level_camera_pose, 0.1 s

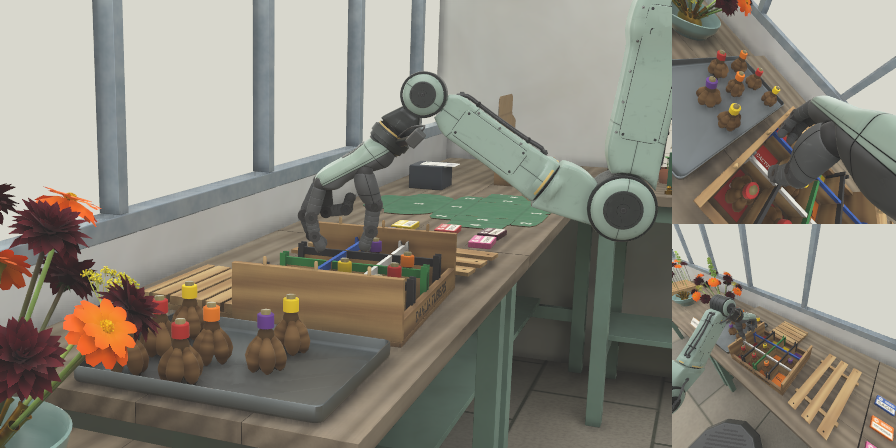R 16 315 1438, 1 100 1, -100 1 9, 51, tips 19 22 149, 31 92 150, 8 91 150, -13 48 79. Base. Camera 467, 0 20 98, 100 -1 0
R504579610501600501400501509051t500500500i500500500m500500500r500500500 B500500500

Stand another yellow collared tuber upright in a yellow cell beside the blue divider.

R496579599500600500400500508051
